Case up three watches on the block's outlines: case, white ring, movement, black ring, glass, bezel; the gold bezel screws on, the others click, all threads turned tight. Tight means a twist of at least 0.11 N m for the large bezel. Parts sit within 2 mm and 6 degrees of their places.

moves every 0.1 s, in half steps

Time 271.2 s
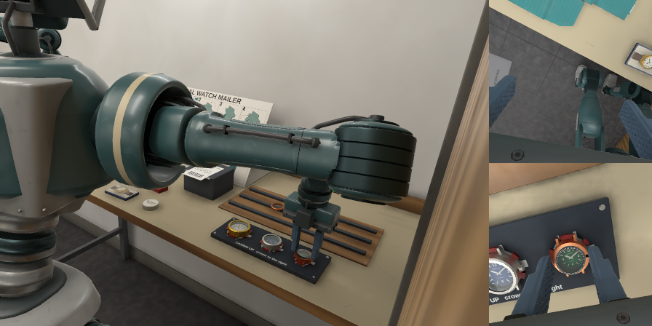C522 R546614408500600500583500445040e543532338 L374568484500600500595500469110e309502447

R500498500500584500500
R500500500500604500500
R500500500500608500500
R500500498500608500500e497506494
R500500498500608500500
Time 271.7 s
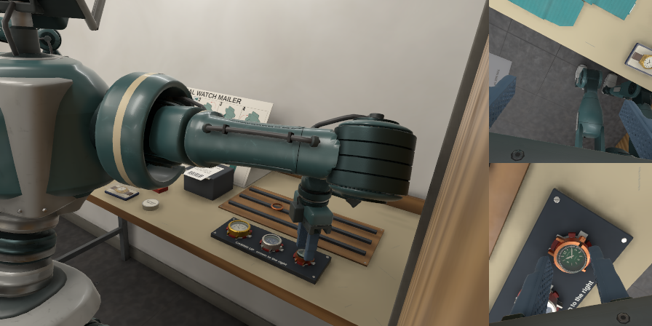C522 R546614408500600500521500402040e543532338 L374569484500600500595500469110e309502447

R500500500500608500500
R498502500500602500500
R498504500500564500500
R500504500500524500500
R500504500500504500500
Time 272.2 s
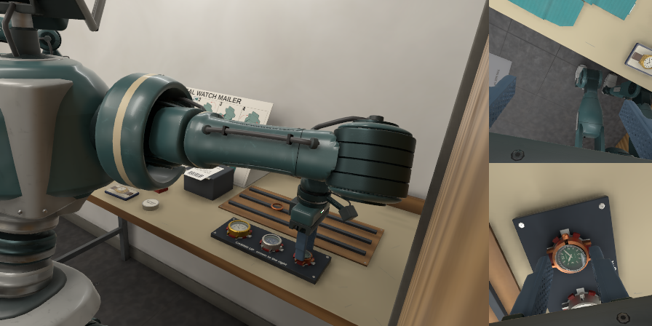C522 R546614407500600500446500416040e543532338 L374568484500600500595500469110e309502447

R500502500
hold
hold
R500500500500500500491
hold
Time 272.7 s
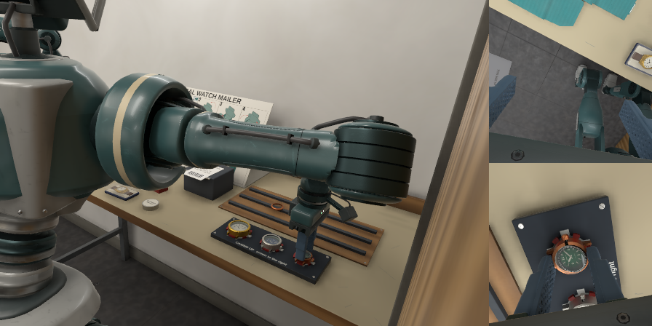C522 R546615407500600500446500416031e543532338 L374568484500600500595500469110e309502447

hold
R500500500500500500497
hold
hold
R500500500500500500509
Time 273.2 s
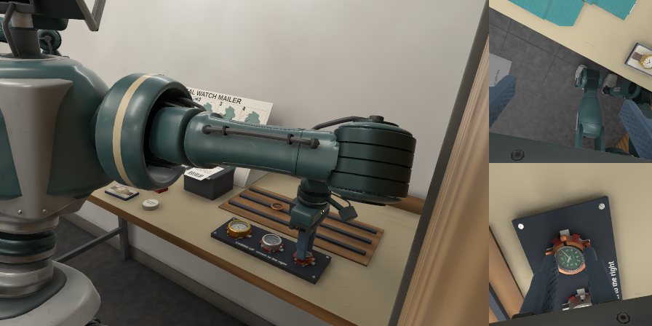C522 R546614407500600500446500416029e543532338 L374568484500600500595500469110e309502447

hold
hold
hold
hold
hold
R500486500
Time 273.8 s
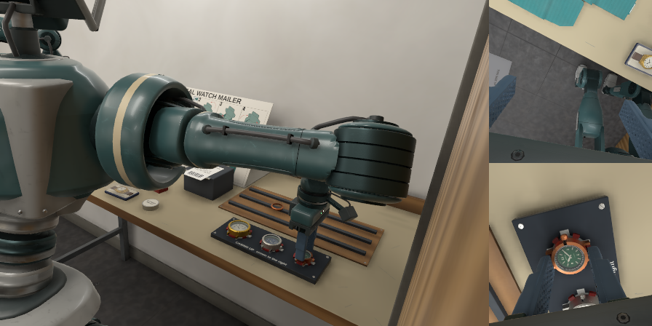C522 R546614407500600500446500416037e543532338 L374568484500600500595500469110e309502447

R500474504500496500500
R494476527500480500500
R489486555500458500503
R486494584500436500500
R483498600500424500500
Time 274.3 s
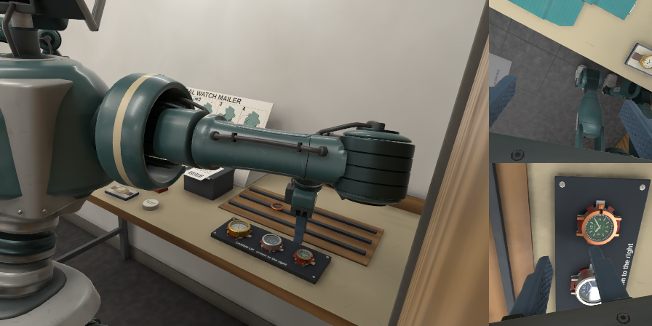C522 R544610420500600500478500402040e547536345 L374568484500600500595500469110e309502447

R480500608500416500500
R480500610500416500504e528540608
R480500610500416500500e516534613
R480500610502416500500e508526610
R480502610502414500500
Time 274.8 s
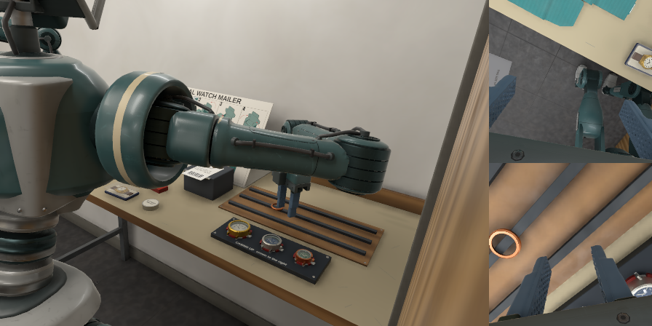C522 R539610449499600500552500414044e553546373 L374569484500600500595500469110e309502447

R482502606502418500500
R484510586500432500500
R488516563502450500500
R493514533502474498500
hold
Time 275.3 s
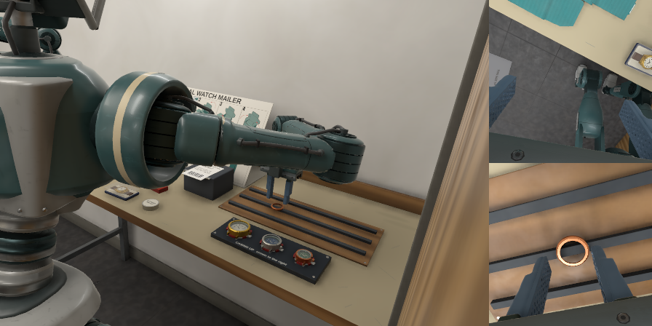C522 R535612466500600500584500446044e550550393 L374569484500600500595500469110e309502447

hold
hold
R502512498
R504522496
R504526496
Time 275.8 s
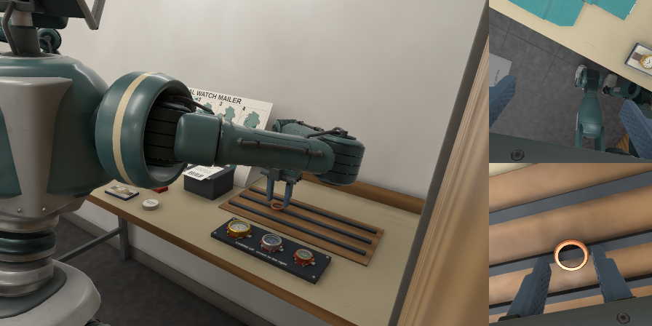C522 R536615466500600500584500446044e550551393 L374568484500600500595500469110e309502447

R502522496
R500514500
R500508500
hold
R500504500500500500489
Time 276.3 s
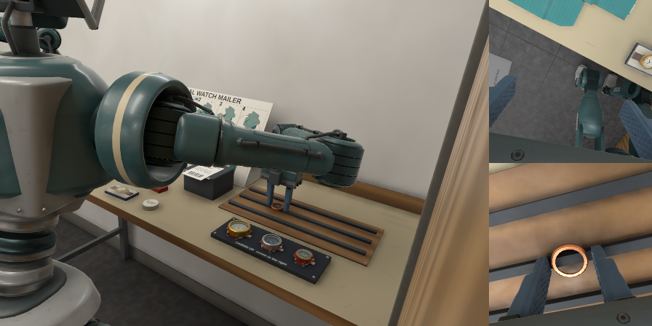C522 R536618466500600500584500446044e550552393 L374568484500600500595500469110e309502447

hold
hold
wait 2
R498504498500500502495
hold
hold
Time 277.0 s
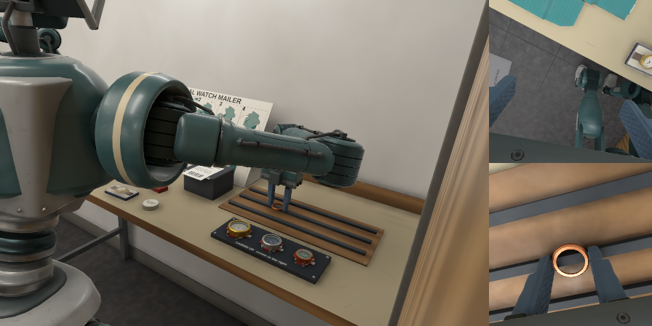C522 R536618466500600501584500446037e550552392 L374569484500600500595500469110e309502447

R500490500
R500478496
R506468473
R509470447
R515480418
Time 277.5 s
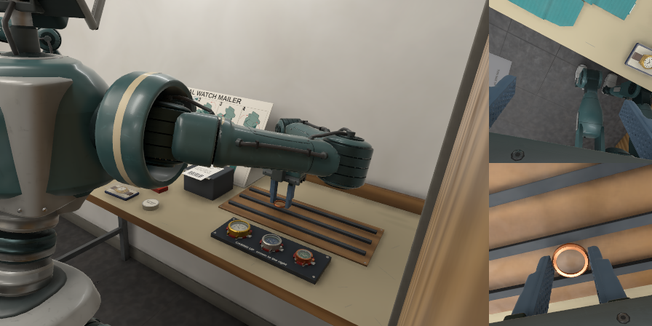C522 R537612458500600501584501446037e552550387 L374568484500600500595500469110e309502447

R519492400
R520500394
R520500392
R518500392
R518500392
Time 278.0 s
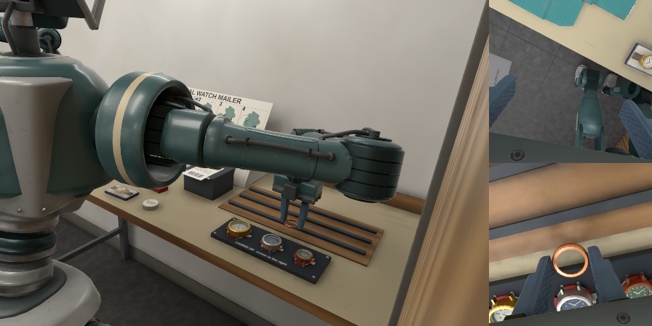C522 R542611433500600501584501446037e551542360 L374568484500600500595500469110e309502447

R520500390
R521500396e463462407
R516502416e465472425
R511504439
R507508467
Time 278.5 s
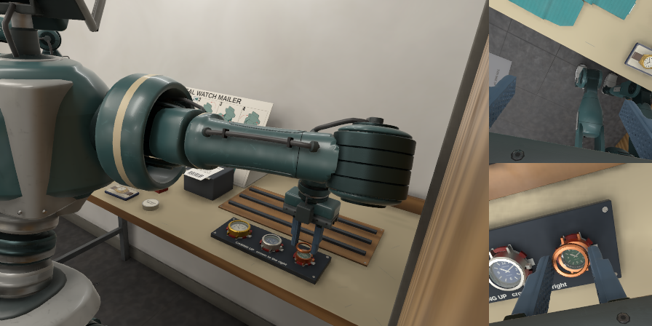C522 R546612408500600501584501446037e543532338 L374568484500600500595500469110e309503447

R503512488
R502510500
hold
R500500500
hold
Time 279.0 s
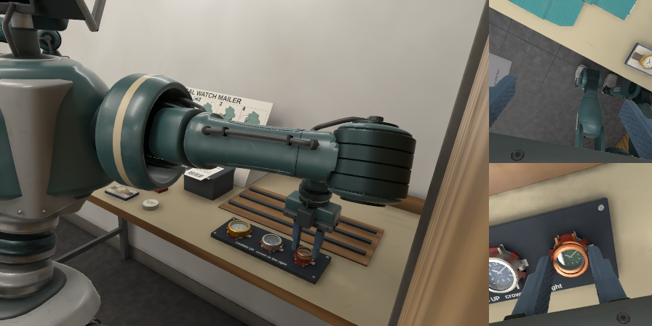C522 R546614407500600500584501446037e543532337 L374568484500600500595500469110e309503447

hold
R496500500
R494500501
R498500500
R504500502
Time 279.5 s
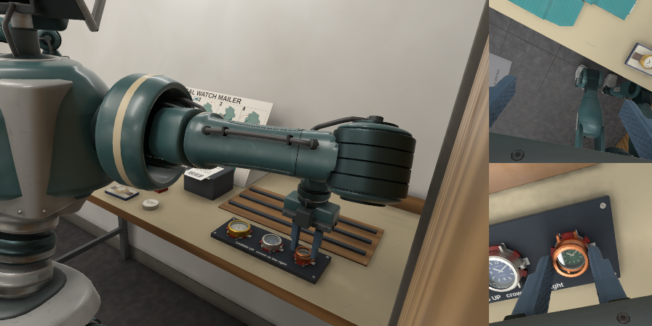C522 R546614407500600500584500446037e543532337 L374569484500600500595500469110e309503447

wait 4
R502500500
hold
hold
hold
R500504500
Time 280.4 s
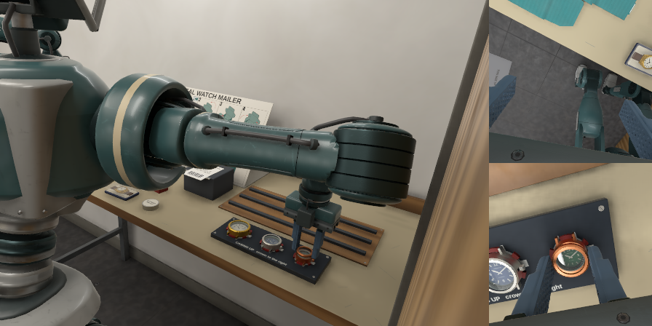C522 R547614408500600500584501446037e543532337 L374568484500600500595500469110e309503447

R500506500
R500506500
R500504500
hold
hold
R500502500500500500510
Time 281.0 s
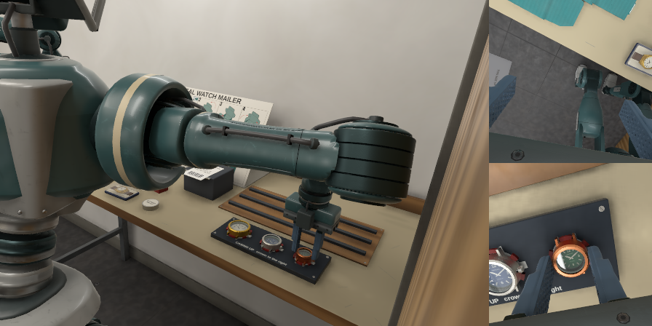C522 R547614408500600500584500446037e543532338 L374568484500600500595500469110e309502447

R500502500500500500507
hold
hold
R500496500
R500486498
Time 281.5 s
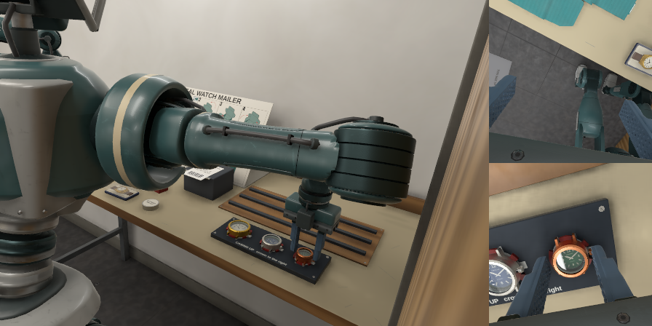C522 R547614408500600500584500446044e543532338 L374568484500600500595500469110e309503447

R500484498
R500490500
hold
R500500500
R500500500500500500483
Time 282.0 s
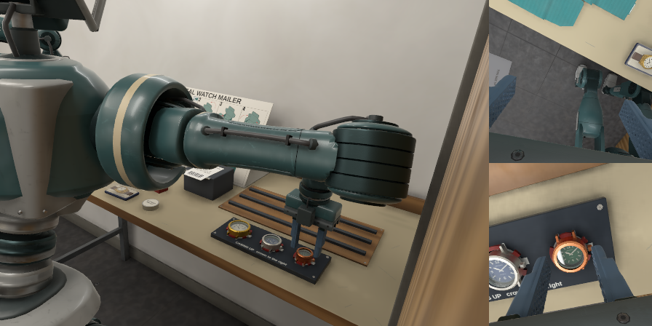C522 R547612407500600500584500446044e542532337 L374568484500600500595500469110e309503447

hold
hold
hold
hold
R500504500
R500508500
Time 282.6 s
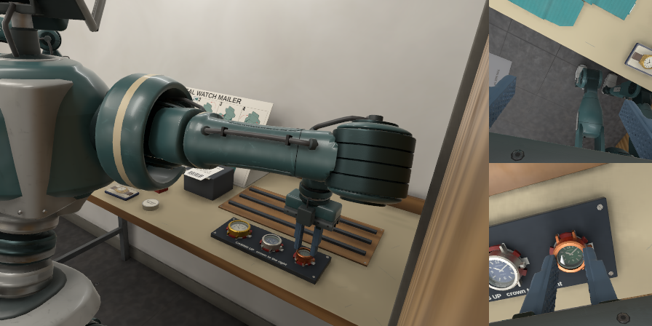C522 R547613408500600500584500446027e543532337 L374568484500600500595500469110e309503447

R500510500
R500510500
R500512500
R500516498
R500520498
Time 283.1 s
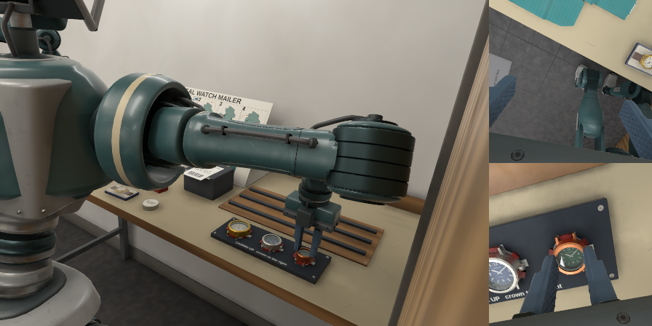C522 R547613408500600501584500446027e543532337 L373569484500600500595500469110e309502447

R500524498
R500528500
R500530500
hold
hold
R500520500
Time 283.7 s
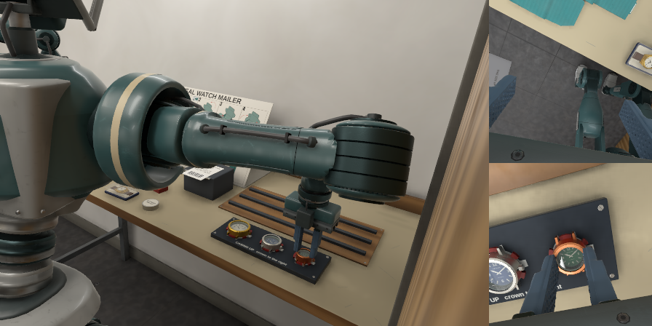C522 R547614407501600501584500446027e543532338 L373569484500600500595500469110e309502447

R500510500
R500502500
R500496500
R500494500
R500496500500500500517
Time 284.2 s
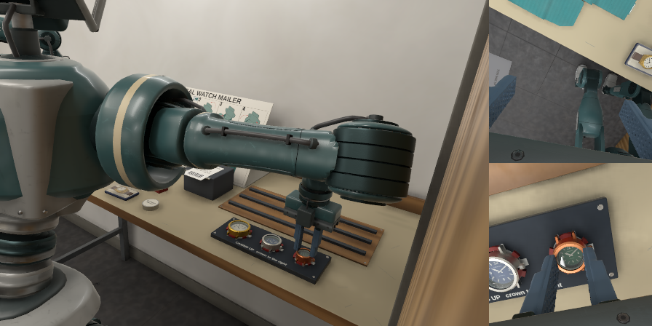C522 R547613407500600500584500446028e543532337 L374568484500600500595500469110e309503447

R500498500
hold
hold
R500502500
R500508500
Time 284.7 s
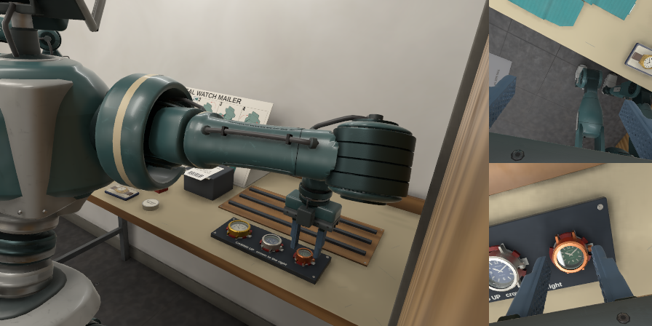C522 R547613407500600500584500446044e543531337 L374568484500600500595500469110e309502447

R500512500
R500510500
hold
hold
R500500500500500500491
hold
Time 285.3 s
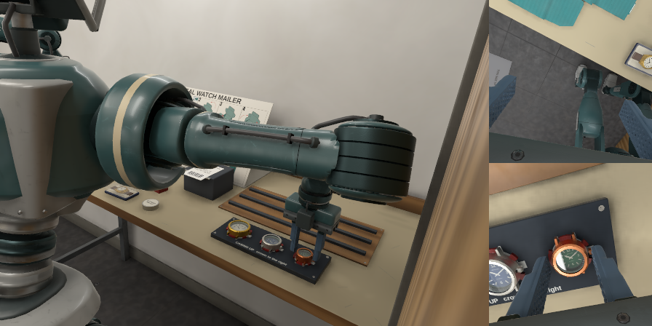C522 R547615407500600500584500446044e543532338 L374568484500600500595500469110e309502447

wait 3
R500500500500500500497
hold
hold
R500498500
R500496500
R500496500
hold
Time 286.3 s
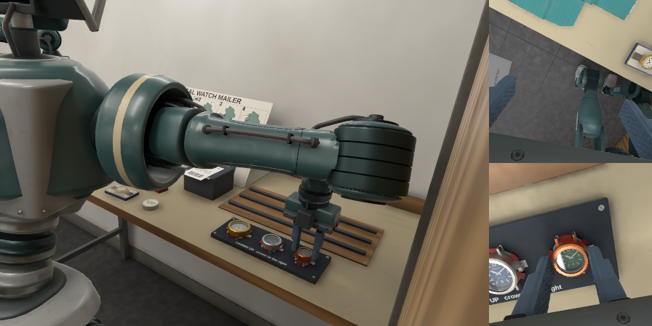C522 R547614407500600500584500446038e543532338 L374568484500600500595500469110e309503447

hold
R500502500
R498504498
hold
R498504500500500500506
R500502500
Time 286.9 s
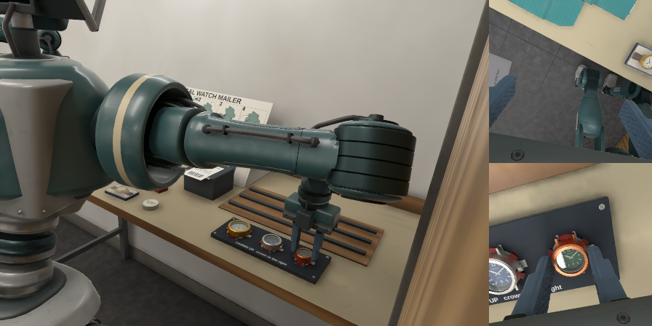C522 R546615407500600500584500446038e543532338 L374568484500600500595500469110e309503447

hold
hold
hold
hold
R500488500
R500474500500500500508
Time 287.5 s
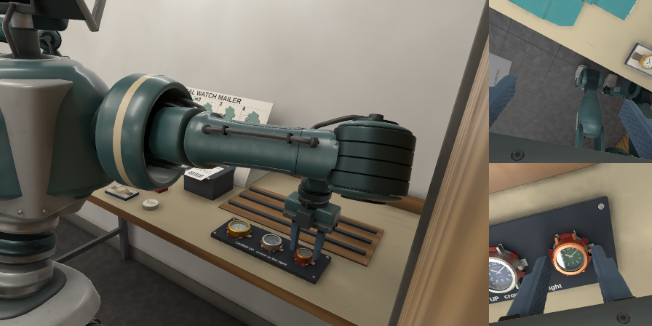C522 R546613407500600500584500446044e543531337 L374568484500600500595500469110e309503447

R508454503
R517438507500500500530e495504490
R521420510e495506488
R519410510500500500530e497506494
R519412508
